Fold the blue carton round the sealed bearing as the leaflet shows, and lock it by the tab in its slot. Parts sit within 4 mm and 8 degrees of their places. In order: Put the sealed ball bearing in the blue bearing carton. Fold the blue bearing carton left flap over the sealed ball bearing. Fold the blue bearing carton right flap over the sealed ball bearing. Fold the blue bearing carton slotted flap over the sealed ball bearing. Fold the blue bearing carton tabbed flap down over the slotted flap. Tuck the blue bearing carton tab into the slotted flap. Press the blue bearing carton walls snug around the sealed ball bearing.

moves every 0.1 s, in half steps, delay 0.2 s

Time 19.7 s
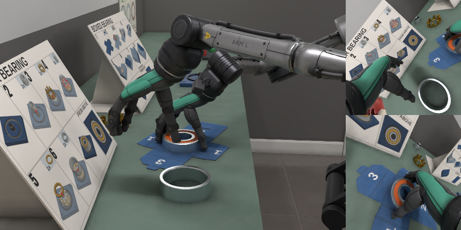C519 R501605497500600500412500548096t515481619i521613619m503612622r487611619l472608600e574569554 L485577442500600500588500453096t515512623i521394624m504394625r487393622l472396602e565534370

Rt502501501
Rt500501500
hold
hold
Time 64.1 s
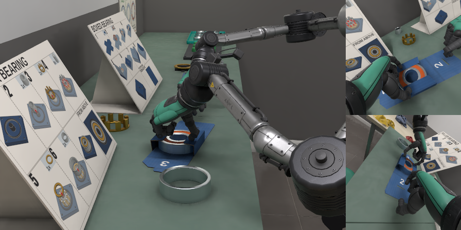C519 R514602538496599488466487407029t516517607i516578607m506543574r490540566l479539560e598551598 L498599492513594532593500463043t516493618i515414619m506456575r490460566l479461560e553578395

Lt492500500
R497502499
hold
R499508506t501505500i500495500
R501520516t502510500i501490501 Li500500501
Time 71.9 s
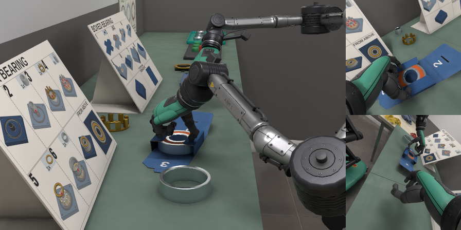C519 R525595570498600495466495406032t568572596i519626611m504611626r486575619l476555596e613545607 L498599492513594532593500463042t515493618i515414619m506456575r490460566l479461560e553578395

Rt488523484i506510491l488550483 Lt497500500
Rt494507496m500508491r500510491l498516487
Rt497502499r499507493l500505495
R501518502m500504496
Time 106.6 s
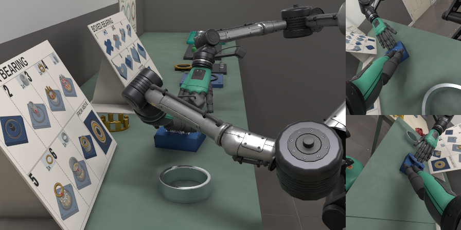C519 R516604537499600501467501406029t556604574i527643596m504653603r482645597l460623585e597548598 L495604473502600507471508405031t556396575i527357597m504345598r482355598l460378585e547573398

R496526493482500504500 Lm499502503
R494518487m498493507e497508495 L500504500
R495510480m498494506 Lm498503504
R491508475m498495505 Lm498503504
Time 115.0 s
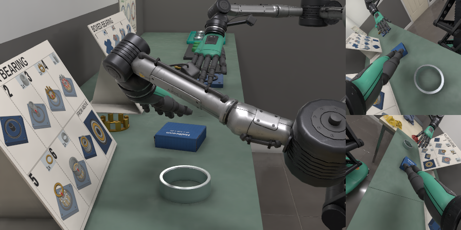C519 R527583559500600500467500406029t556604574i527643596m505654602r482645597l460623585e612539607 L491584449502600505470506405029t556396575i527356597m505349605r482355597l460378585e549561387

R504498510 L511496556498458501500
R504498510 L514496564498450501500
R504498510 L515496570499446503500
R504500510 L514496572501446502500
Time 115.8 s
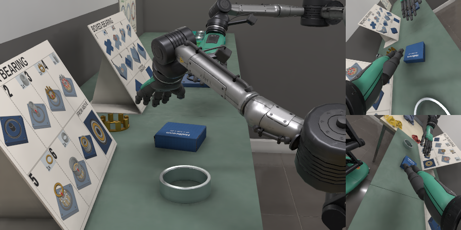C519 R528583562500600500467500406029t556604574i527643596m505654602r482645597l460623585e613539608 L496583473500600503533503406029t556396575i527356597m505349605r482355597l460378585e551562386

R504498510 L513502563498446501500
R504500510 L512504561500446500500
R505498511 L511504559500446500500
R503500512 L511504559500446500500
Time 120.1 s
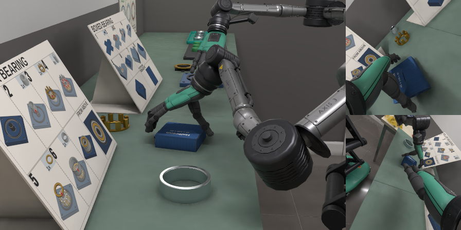C519 R530583567500600500467500406029t556604574i527643596m505654602r482645597l460623585e616540609 L502603505500600500595500470096t515529614i521378614m504377615r488377611l471381590e541579418

Lt501490506i500512507m500511507r500512508l501509508
Lt500489506i500513508m500512508r500513508l501511509
Li500511506m500512506r500512506l500511508
Lt500496502i500510505m500512504r500512503l500509506
Lt500496503i500506502m500511502r500510502l500508505
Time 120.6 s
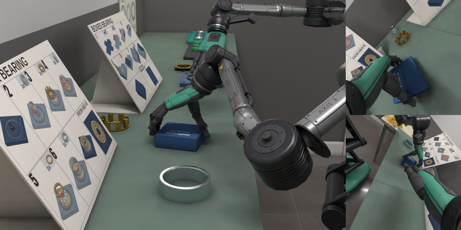C519 R530583567500600500467500406029t556604574i527643596m505654602r482645597l460623585e616540609 L502603505500600500595500470096t515518620i521391622m504391624r488391620l472393600e541579418

Lt500495503i500496499m500503501l500502501
Lt500497501i500498499r500502500l500502501
L502500499t501489502i500504501m500502500r500501500
Lt501481504i500510503m500505500r500503501
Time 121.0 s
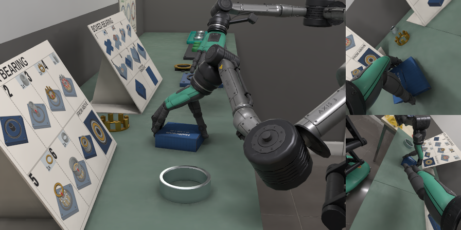C519 R530583567500600500467500406029t556604574i527643596m505654602r482645597l460623585e616540609 L502602505500600500595500470096t514517621i521393623m504397626r488398621l472401605e541579418

Lt501478505i500509503m500506501
hold
Lt501481505m500507500
Li499509502m500507500
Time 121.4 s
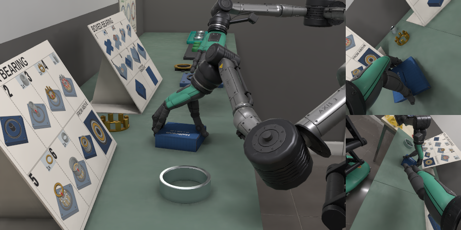C519 R530582567500600500467500406029t556604574i527643596m505654602r482645597l460623585e616540609 L502602505501600500595499470096t515514620i521395624m504397626r488397621l472402605e541579418

hold
Lt500484505i500507502m500505500r500502500
Lt500496501i500502501m500501500r500501500l500499500
Lt500502497i500499500m500499500r500499500
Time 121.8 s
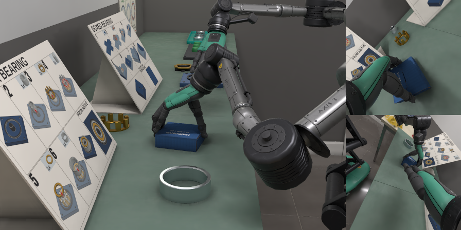C519 R530583567500600500467500406029t556604574i527643596m505654602r482645597l460623585e616540609 L502602505501600500595499470096t515513622i521396624m504398625r488398622l472401605e541579418

Lt500503497i500499499m500499500r500498500
Li500498499m500498500r500498500l500498499
Lt500503498i500497498m500497500r500497500
Lt500505500i500494497m500494498r500493498l500495497
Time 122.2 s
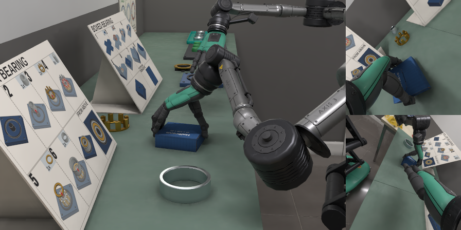C519 R530583567500600500467500406029t556604574i527643596m505654602r482645597l460623585e616540609 L502603505500600500595500470096t515516619i521394624m504396625r487396621l472400605e541579417

Lt500508497i500489493m500489494r500489494l501490493
Lt499506497i500490494m500489494r500490494l501490494
Lt500503498i500495497r500493496l500491493
Li500500501l499495496
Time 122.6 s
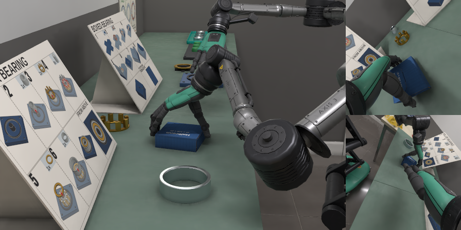C519 R530583567500600500467500406029t556604574i527643596m505654602r482645597l460623585e616540609 L502603505500600500595500470096t515524617i521383617m504385620r487385616l473390599e541579417

Lt501499500i500501501
hold
hold
L499470498
L499442494
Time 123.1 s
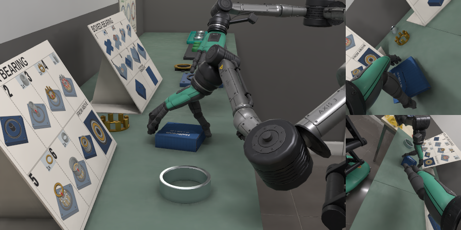C519 R530583567500600500467500406029t556604574i527643596m505654602r482645597l460623585e616540609 L502603505500600500595500470096t516523617i521383618m504382619r487382615l472387596e541579417

L500426477
L500432455e489470471
L499436430e499468449
L498438417e507466435
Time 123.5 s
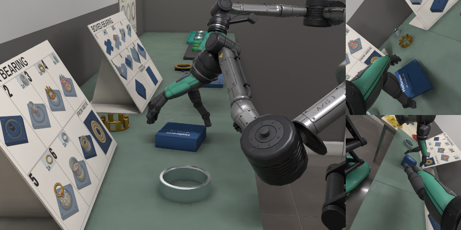C519 R530583567500600500467500406029t556604574i527643596m505654602r482645597l460623585e616540609 L502592503500600501595500470096t516523617i521383618m504382619r487382615l472387596e539575416

L498442409
L498446414
L499464444
L500484477
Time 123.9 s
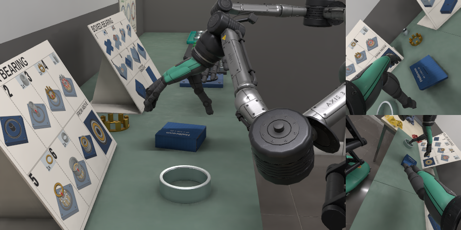C519 R530583567500600500467500406029t556604574i527643596m505654602r482645597l460623585e616540609 L501580486500600501595501470096t516523617i521383618m504382619r487382615l472387596e541568402

hold
hold
hold
hold
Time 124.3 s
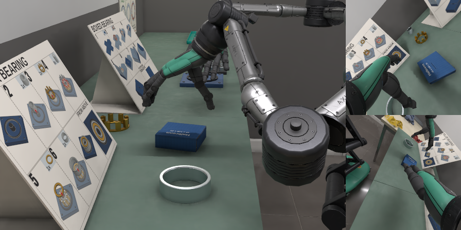C519 R530583567500600500467500406029t556604574i527643596m505654602r482645597l460623585e616540609 L501576481500600500595500470096t516523617i521383618m504382619r487382615l472387596e542567400

hold
hold
hold
hold
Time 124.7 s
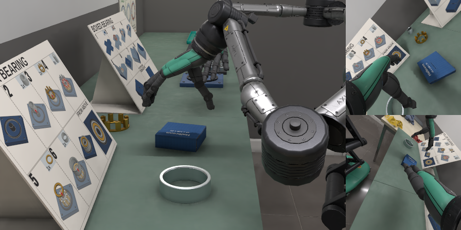C519 R530583567500600500467500406029t556604574i527643596m505654602r482645597l460623585e616540609 L501576481500600500595500470096t516523617i521383618m504382619r487382615l472387596e542567400

hold
hold
hold
hold
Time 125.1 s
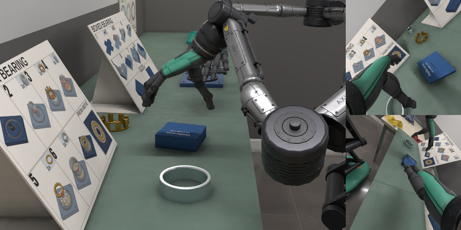C519 R530583567500600500467500406029t556604574i527643596m505654602r482645597l460623585e616540609 L501576481500600500595500470096t516523617i521383618m504382619r487382615l472387596e542567400

done
